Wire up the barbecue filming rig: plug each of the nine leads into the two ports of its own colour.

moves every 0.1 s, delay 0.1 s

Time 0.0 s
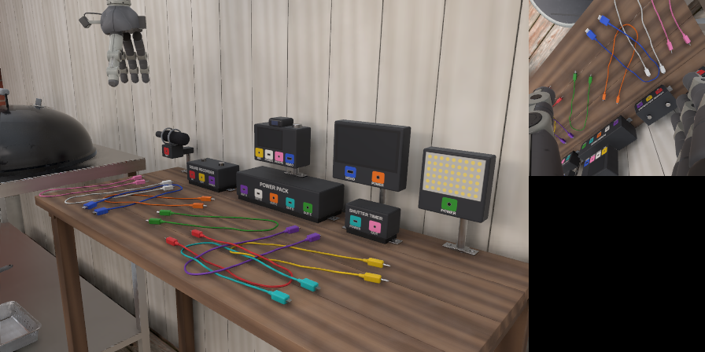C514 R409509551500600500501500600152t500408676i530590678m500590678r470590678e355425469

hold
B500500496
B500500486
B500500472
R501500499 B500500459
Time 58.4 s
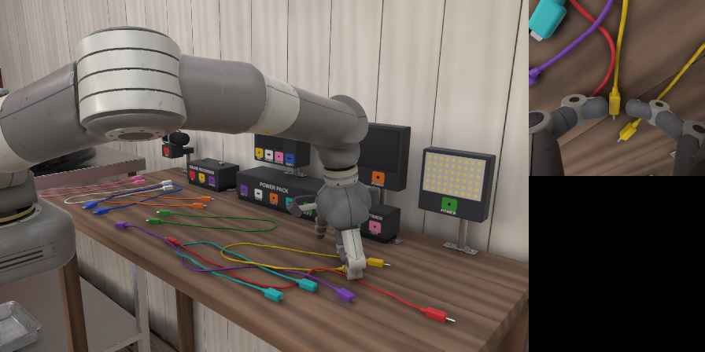C514 R541594443513599508494493600019t500478658i530625657m500520660r470622659e466505366

R500500500
Rt500505500m500495500r500502498
hold
Rm500495500
Rt500503500m500495500r500503497
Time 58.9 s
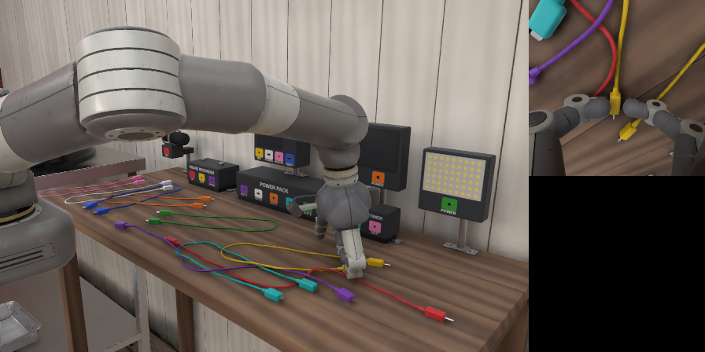C514 R541594443514599508494493600012t500481658i530625657m500517660r470622660e466505366

Rt500503500m500495500
Rt500503500m500495500
Rt500502498i500499501m500495497r500503497
Rt500503498i500496504m500494497r500501499
R500498500i500494505
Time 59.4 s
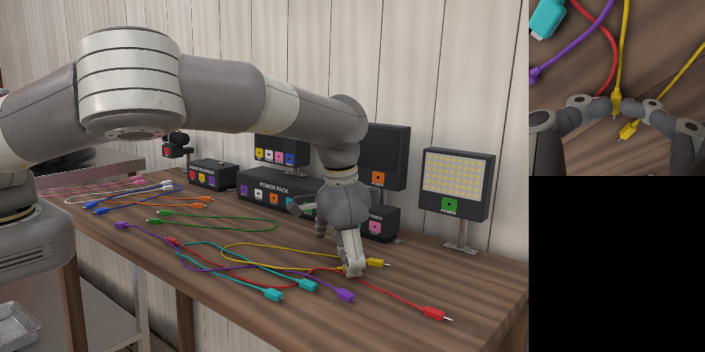C514 R541594443514599508494493600007t500483658i530625657m500513661r470621660e466505366

R500493500i500496504r500501499
R500486500t500504498m500494497r500500499
R500478500i500497503m500493497
R500480500t500505498i500497502m500492496r500501499
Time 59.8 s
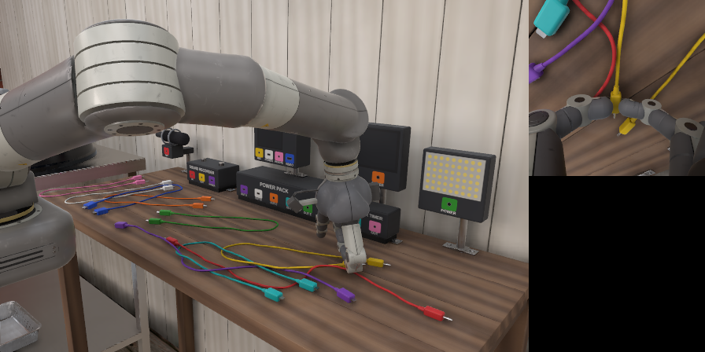C514 R541590443514599508494493600006t500483658i530620661m500512660r470618663e465503366

R500489500
Rt500506497m500491495r500503498
hold
Rt500507496i500504497m500489494r500501499
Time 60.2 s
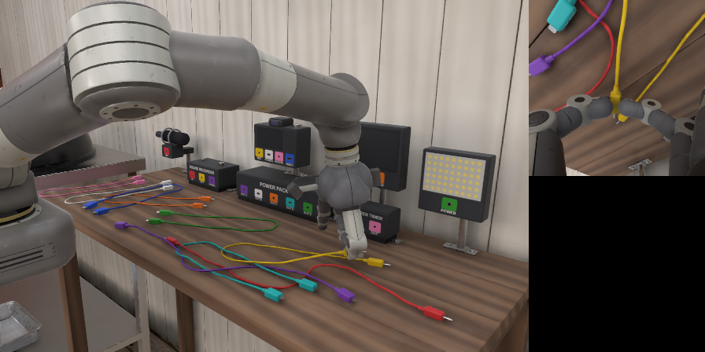C514 R541585443514599508494493600005t500483658i530612667m500512660r470615665e464500367

R497494502
R493482504t500508495i500504497m500488493r500499501e496491500
R483470509500499500500t500509495m500487493r500497502e492484500
R471465516500496500500e488479499
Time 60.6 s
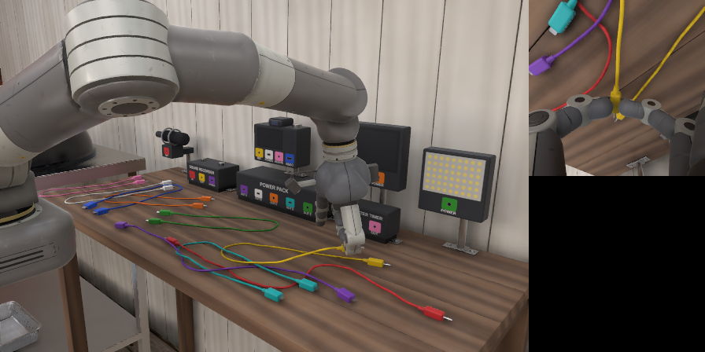C514 R539581444514599508494493600005t500483658i530613667m500512660r470616664e463498367

R463463521500491500500t500510495i500501499m500485492e487477500
R460463522500486500500t500510494m500485491r500496502e487478500
R459464522500481501500i500501499m500484490r500495503e488481500
R460464523500477501500t500511493i500502499m500483489r500494504e489483502
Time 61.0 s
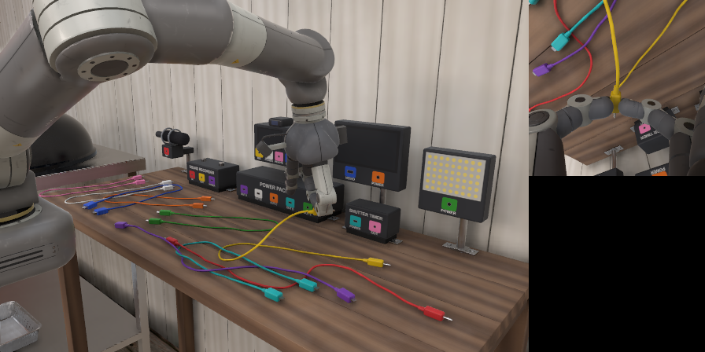C514 R524565453513599510481493598005t500484659i530611668m500512661r470612667e457488366

R460464523500475501500m500482489r500493504e490485503
R459465523500474501500e492486504
R457468524500473501500t500512492i500499500m500481488r500496502e495488505
R455474525500472501500r500497502e498492507
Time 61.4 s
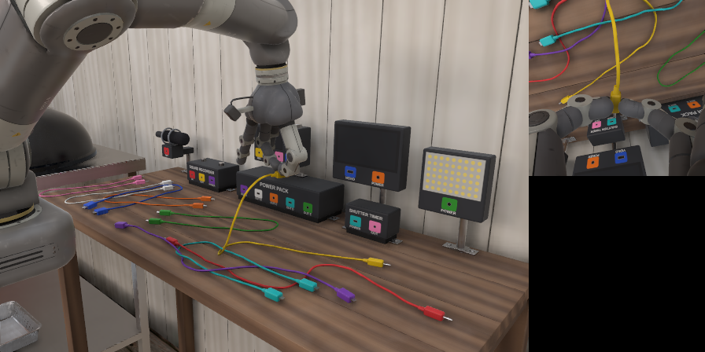C514 R506549463509599513447493584005t500484659i530613667m500512660r470604672e452481367

R454488527500472501500t500513492i500496502m500480487r500497502e504497508
R453505529500473501500i500493504m500479486r500496502e511504510
R453517529500473501500t500514491i500492505e516509512
R454522529500474501500i500492505m500478486r500497501e519511515
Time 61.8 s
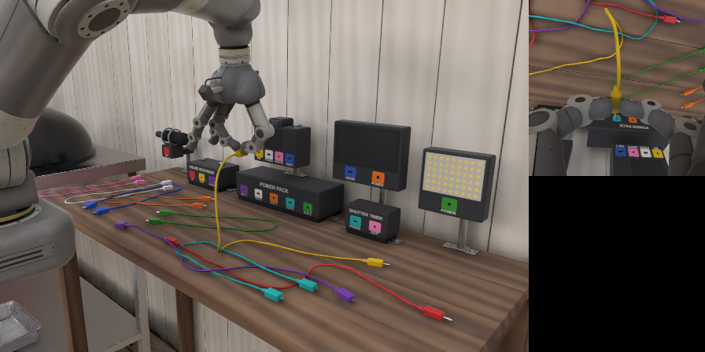C514 R486544475503599515417494555005t500484659i530608669m500512660r470601674e454479370

R454522528501475501500i500493504m500477485r500497501e520510519
R454523528501475501500t500515490m500477484e521510522
R454523528501474500500e522511528
R455523528500475500500i500498501r500498501
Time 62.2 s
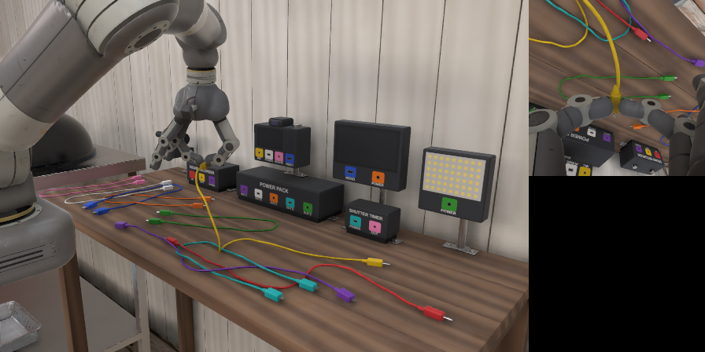C514 R465554488496599515402493519005t500483659i530599675m500512661r470597675e462483379

R455523528500475501500
R454522528501475501500e520510541
R454523527501478501500e518511545
R455523527501482501500e514509549
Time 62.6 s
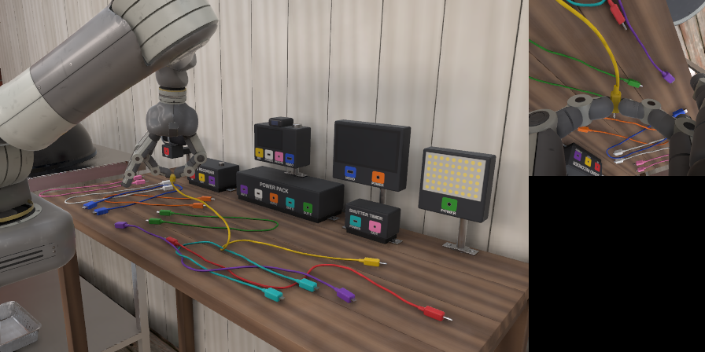C514 R444564500491599512402494479005t500483659i530598675m500512660r470595676e472486396

R455523528501486500500e510508552
R455524528501492500500e507509554
R457528526501496501500e504511553
R461534524e502514552
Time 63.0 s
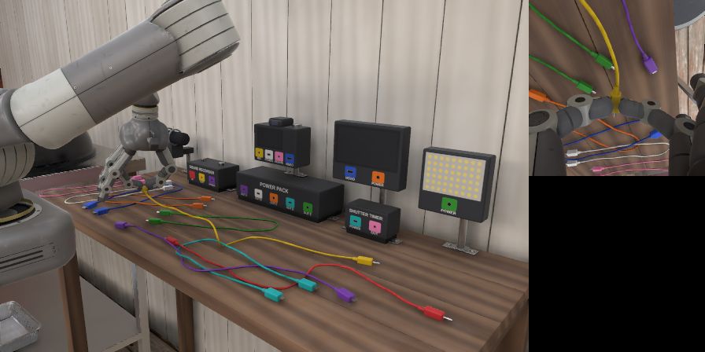C514 R424575513489599509409494459005t500483659i530598675m500512660r470595676e477489420

R472534518e501515541
R487530509501500500500e502514523
R498522502
R501513500
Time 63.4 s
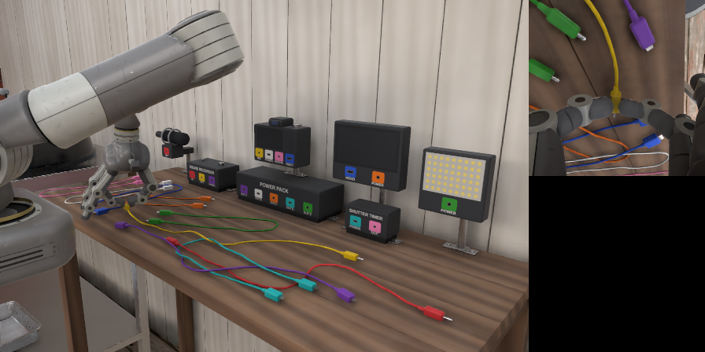C514 R412590521488599509410493457005t500483659i530598675m500512660r470595676e477495438

R501506500
hold
hold
Rt500508495m500487493
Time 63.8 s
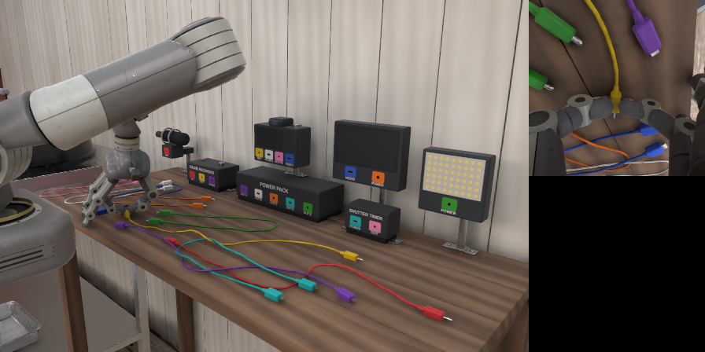C514 R412593521488599510410493457005t500484659i530598675m500512660r470595676e478496439

Rt500499500i500499500m500499500
Rt500498500i500499500m500501500
Rt500497500i500500501m500503500
Rt500496500i500500501m500505500
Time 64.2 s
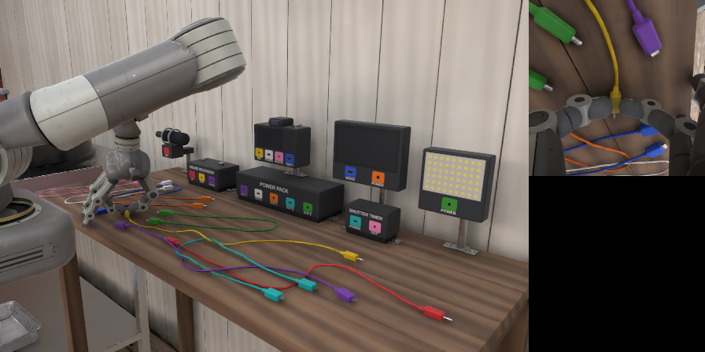C514 R412593521488599510410493457006t500483658i530599675m500512661r470595676e478496439

Rt500493500i500506497m500509500r500508496
R500500500t500495500i500516489r500516491
Ri500518487r500517491
Rt500499500i500514490m500501500r500516490
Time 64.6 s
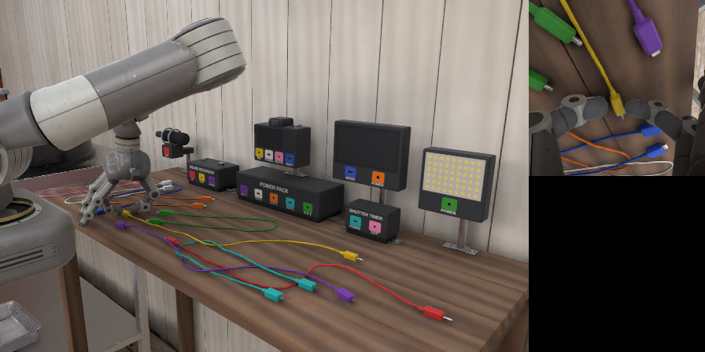C514 R412593521488599510410493457020t500477658i530609669m500520661r470605671e478497439

Ri500511491r500513490
R500496500i500507494r500511491
R500488500i500505496
R502482497503500502500r500505496
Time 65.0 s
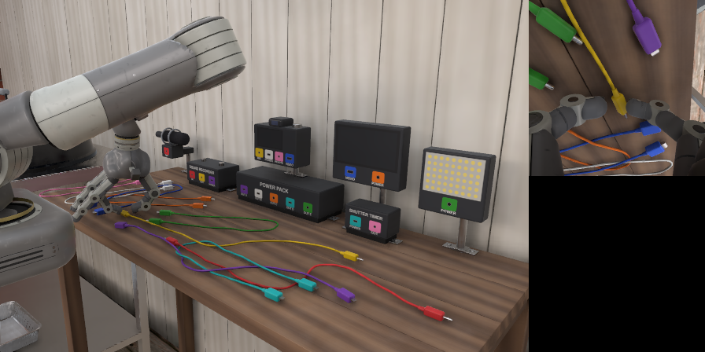C514 R412592521488599510410493457021t500476658i530623658m500521661r470621659e478496439

R504479490508501505500i500501499e508505461
R505483489511501506500e513515451
R503493494513501507500e511522456
R500500499510501506500
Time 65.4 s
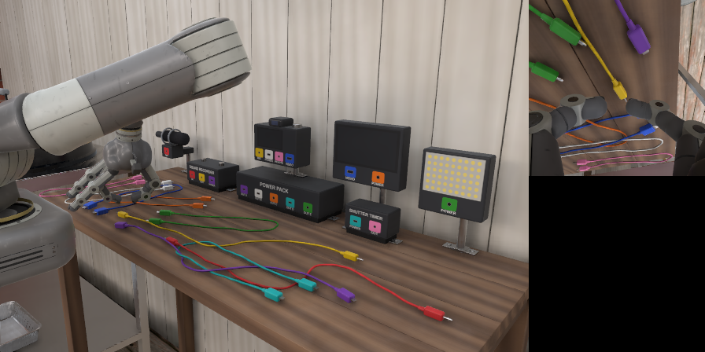C514 R413584518483596520410493457021t500476658i530624657m500521661r470624657e480498425

R500500500
hold
R500500501500500500500
hold
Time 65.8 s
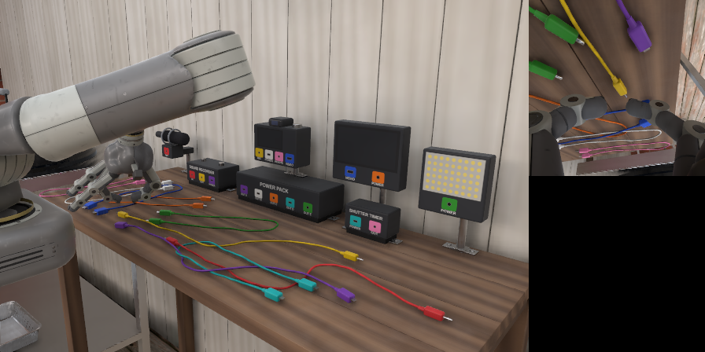C514 R413584518478593529410492457021t500476658i530624657m500521661r470624657e482502417

R503495497t500502499m500497499
R509487492t500505497i500496504m500492496r500496504
R520483483t500502499i500500501m500497498r500500501
R532483472t500505498i500495504m500493497r500495504e494502448
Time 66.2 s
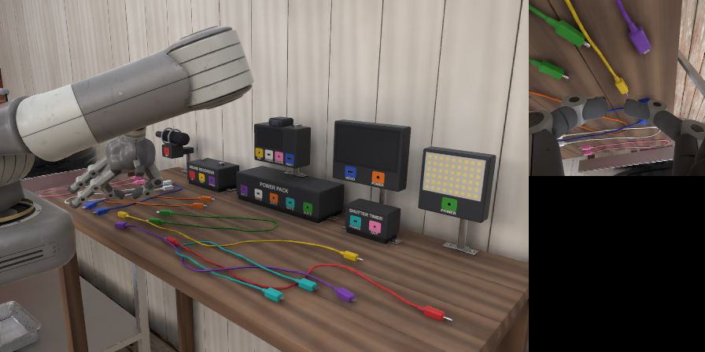C514 R416580515478593529410492457014t500479657i530623658m500516658r470624658e482501413

R540486465500501500500t500500501i500501499m500503502r500501499e490506439
R543489463500502500500i500503497r500503497e484505439
R542492464499508500500i500505496r500503497e480503441
R542495464499518500500i500505496r500505496
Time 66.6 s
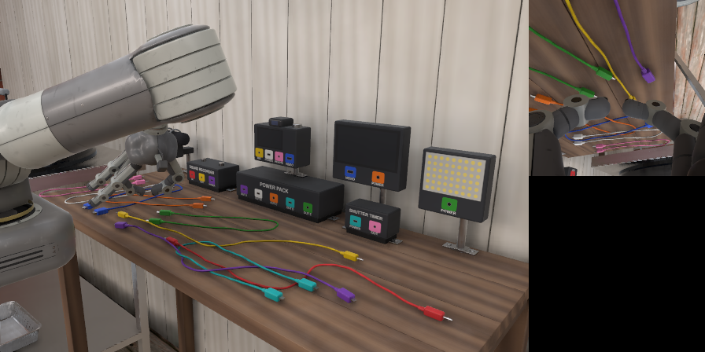C514 R434575500479593531409493460014t500480657i530621660m500517659r470621661e476503388

R541498466499527500500
R538499468499532500500r500503497
R535500471500535500500r500504496e469496461
R534500472500536500500i500502498r500504496e470495467
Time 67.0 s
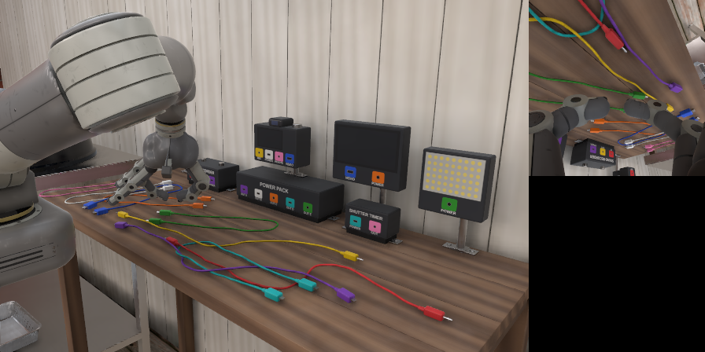C514 R451573485493593536400492502016t500479657i530623658m500518660r470621660e463502364

R534500471499535500500r500503497e472492474
R534500471499535499500r500503497e473489480
R534500472499535499500e477488485
R534500472499535499500r500503497e481487490
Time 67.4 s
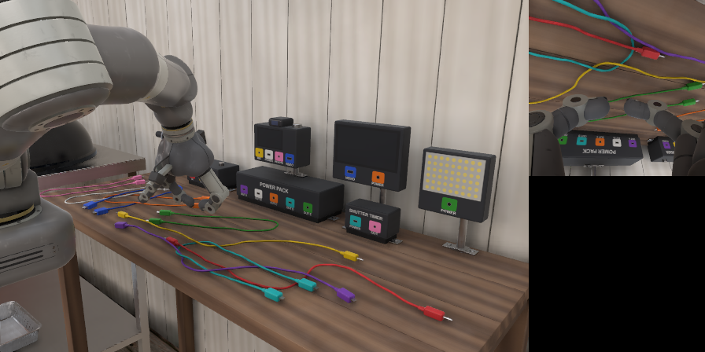C514 R467574472513593535416492554016t500479658i530623659m500518660r470619662e450500351

R534500472499535500500r500503497
R534500471500535500500r500503497
R534500471500535499500r500503497e491488501
R535501471499536499500r500503497e497487505
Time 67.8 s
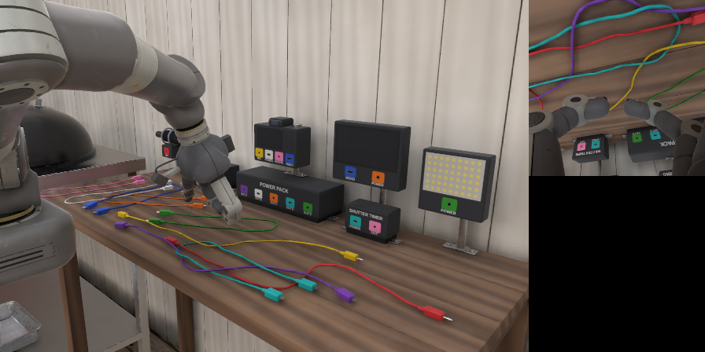C514 R483574459528593523456491589016t500479658i530623659m500518660r470617663e442494348

R535502472499536500500e501486509
R534503472499535500500r500505496e504487511
R534504472499535499500r500506495e508490513
R535506472499535499500e511492514
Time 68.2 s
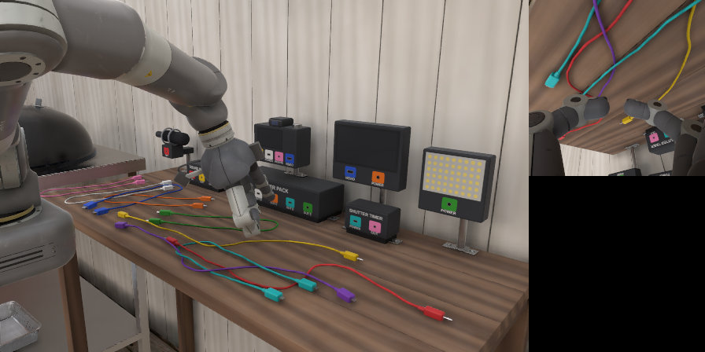C514 R498575445536593504510492599016t500479658i530623659m500518660r470617664e442489350

R535508472499535500500r500505496e514495515
R534509471499535500500r500505496e516498516
R527514478499528500500r500505496
R513520490500514500500r500503497
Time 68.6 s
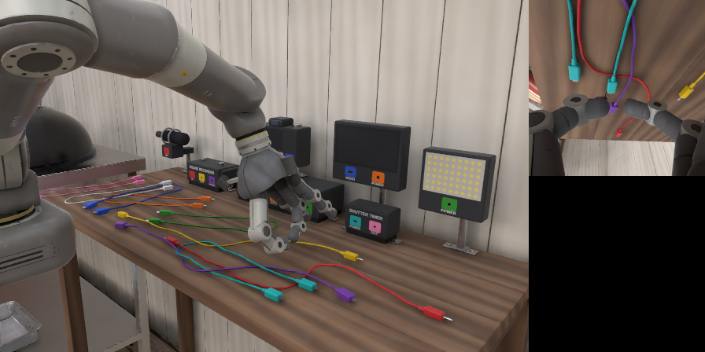C514 R512578433534593487554492584016t500479658i530623659m500518660r470622660e447488356

R503518498500504499500
R500509500
hold
hold
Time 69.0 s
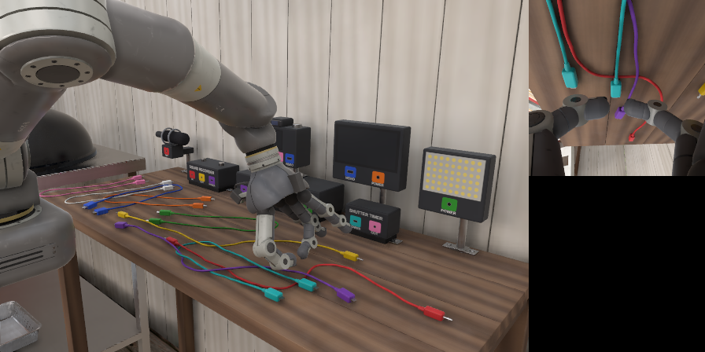C514 R515584430532593483565492576016t500479658i530623659m500518660r470624657e451490358

hold
R501508500t500498500m500502500
R503516501500499500500
R503519501m500502500e508512500
R502517500500499500500e508513501
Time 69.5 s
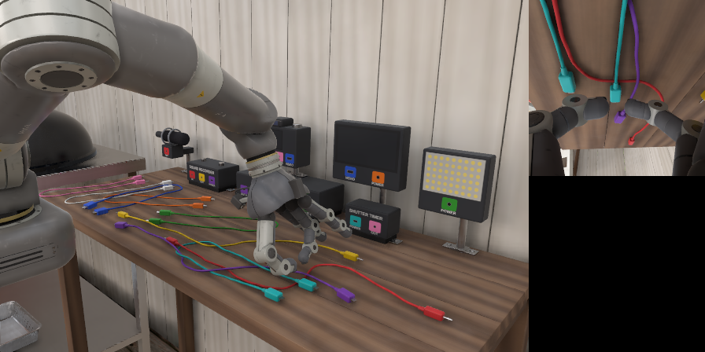C514 R516587430532593483565492576017t500479658i530623659m500519660r470624657e453492358

R500513500e505509500
R500509500500500500500
hold
R500501500
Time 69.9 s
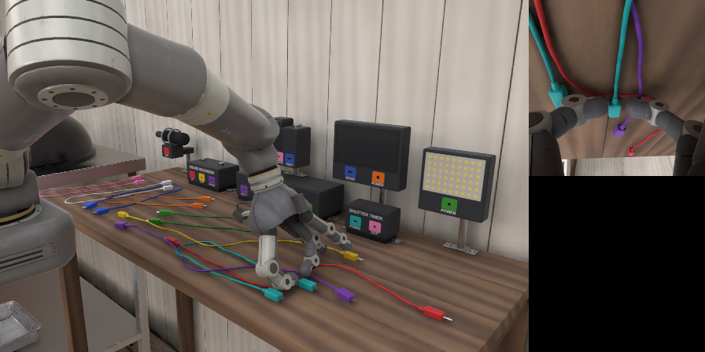C514 R516594430532593483564492576020t500477658i530623659m500521660r470624657e455496358

hold
hold
Rt500505500i500502498m500496500
Rm500495500
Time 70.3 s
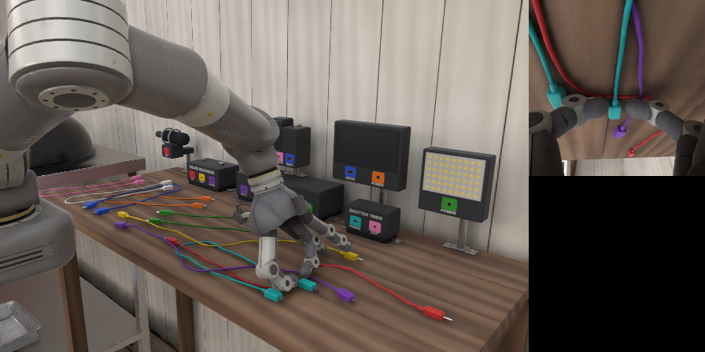C514 R516594430532593483564492577020t500477658i530623659m500521660r470624657e455496358

Rt500505500m500495500
Rt500504500m500495500
Rm500495500
Rt500501499m500495498r500499501
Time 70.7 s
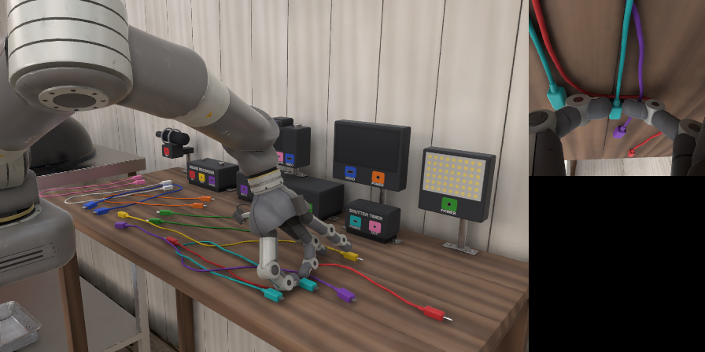C514 R516594430532593483564492577010t500482658i530622660m500516660r470624657e455496358

R500499500t500503498i500501499m500494497r500496503
R500495500t500504498i500499501m500493496r500494505
R500489500i500498501m500492496r500493506
R500481500i500498501r500495504
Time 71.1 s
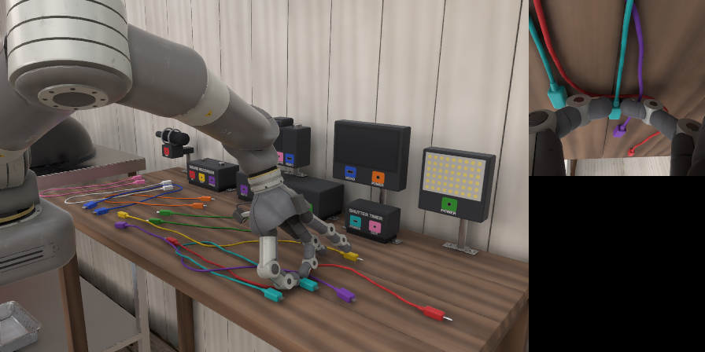C514 R516593430532593483564492577008t500482658i530621661m500514660r470621660e455495358

R500477500t500506497i500499501m500491495r500495504e493490499
R500484500i500494504m500490495r500496503
Rt500507496m500489494r500496503
Ri500496503m500488494
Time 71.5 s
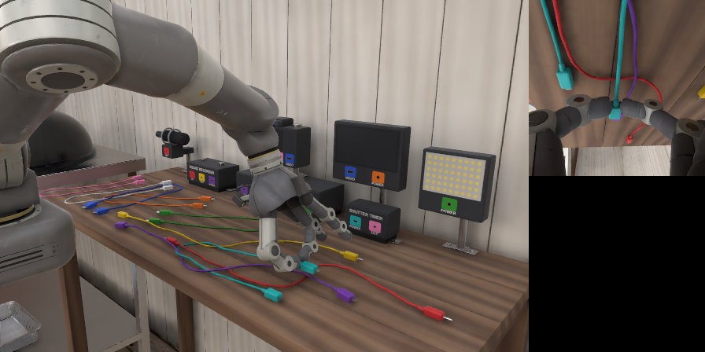C514 R516585430532593483564492577008t500482658i530618662m500514660r470615665e452491358

Rt500508496i500498502
Ri500507495m500487493r500508494
Ri500512490r500513489
Rr500512490
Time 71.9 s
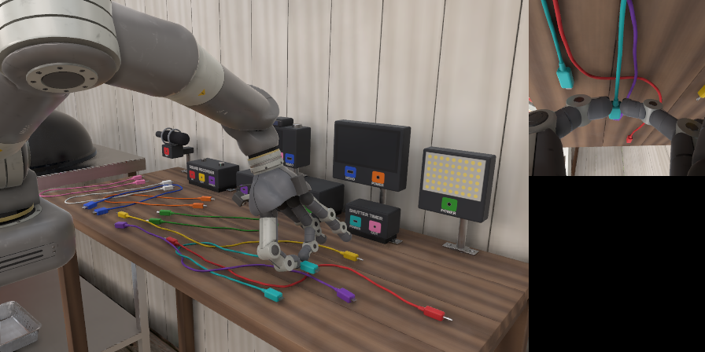C514 R516585430532593483564492577008t500482658i530615665m500514660r470614666e452491358

Rt500508495
hold
hold
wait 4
R501488503500497500500
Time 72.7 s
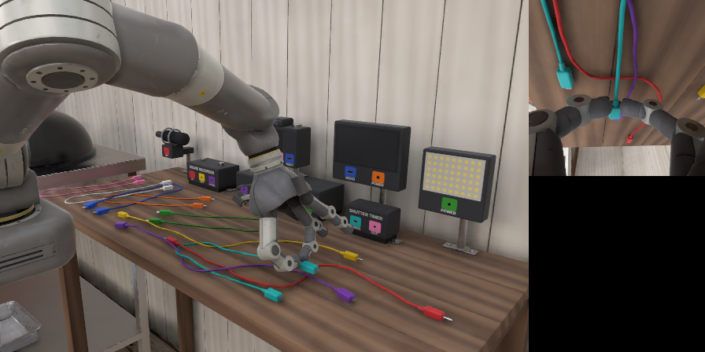C514 R516585430532593483564492577008t500482659i530626656m500514660r470626656e452491358

R502475508500493500500
R504467519499483500500
R505466531499474500500e497490505
R498476541499470500500e504498506
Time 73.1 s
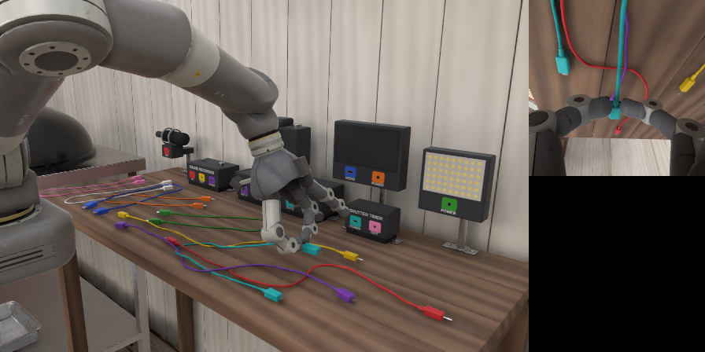C514 R518576435535593487552492585008t500482659i530626656m500514660r470626656e450486359

R491488546499469500500e509502508
R485499548499470499500e513505510
R482506549500472499500e516508511
R480508549500472500500e518510513
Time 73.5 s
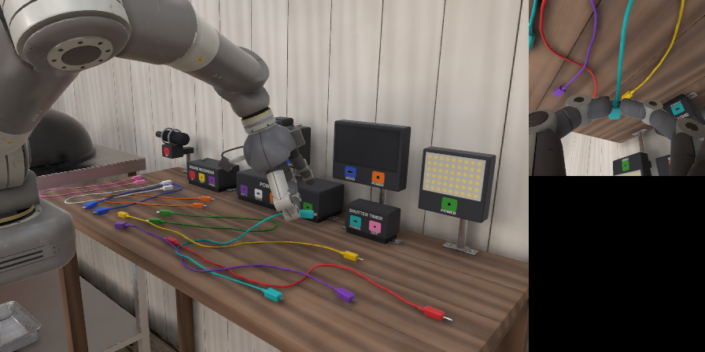C514 R515570455538593502508494599008t500482659i530626656m500514660r470626656e454487363

R480509549500472500500e519511515
R481510548501473499500e519512517
R481511548501473499500e520513519
R482513547500473500500e521515522
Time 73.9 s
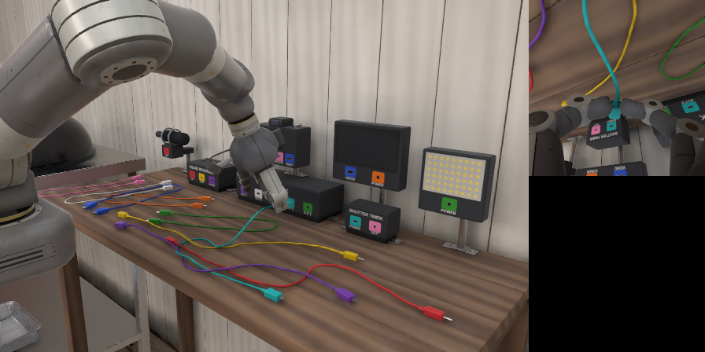C514 R506574477534592517466495594008t500482659i530626656m500514660r470626656e462491371

R485517547500475500500e522516525
R492521546501479499500e523520528
R500523542501483499500
R508517532501490500500
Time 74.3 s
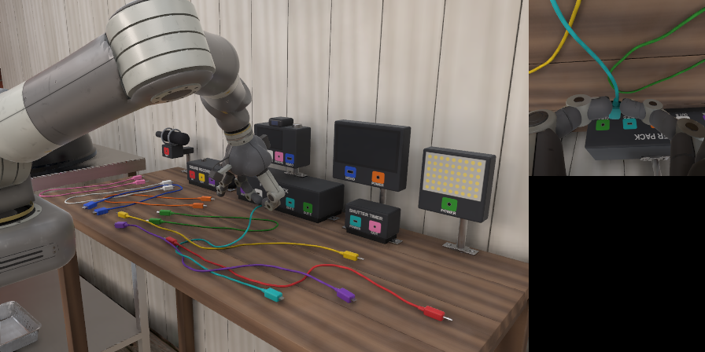C514 R500581499526592528433496574008t500482659i530626656m500514660r470626656e472497383

R513508520
R509502509
hold
R501500499
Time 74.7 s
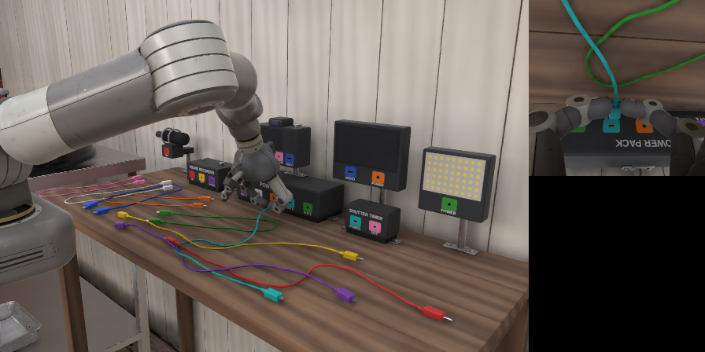C514 R504586509523592531427496568008t500482659i530626656m500514660r470626656e477501391

R501500499
hold
hold
R507501507499500499500
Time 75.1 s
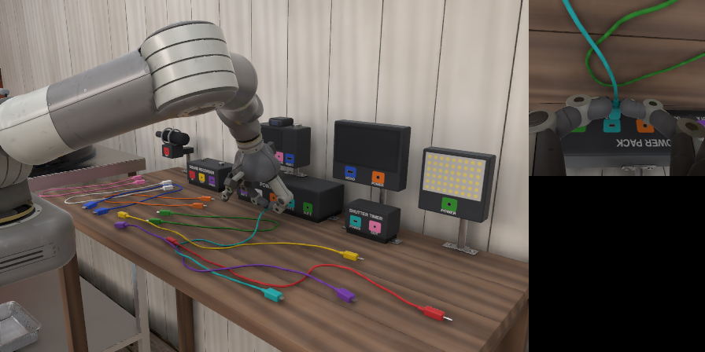C514 R504586509524592531427496568008t500482659i530626656m500514660r470626656e477502391

R514502513498501498500e506502518
R513502513
R509501508
R506499505
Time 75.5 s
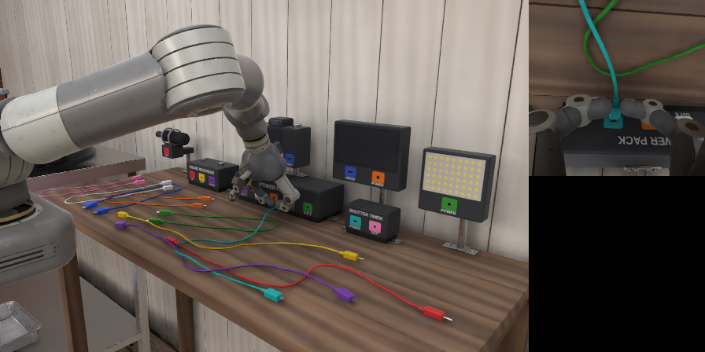C514 R509587513525592529428498569008t500482659i530626656m500514660r470626656e479502397

R504500504
R504500504
R504500504500499500500
R505500505
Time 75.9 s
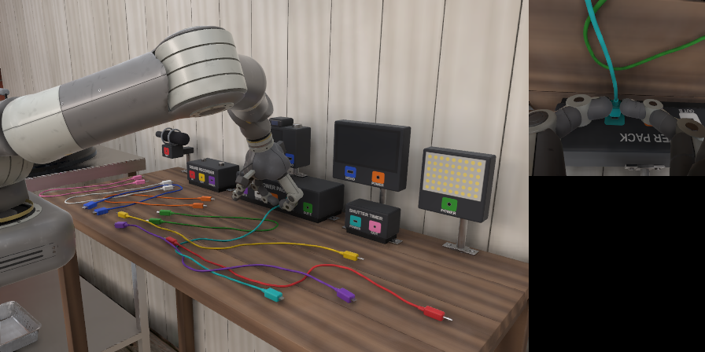C514 R511587515525592529428498569008t500482658i530626656m500514660r470626656e480503399

R505501506
R507501507
R505502505500499500500
hold
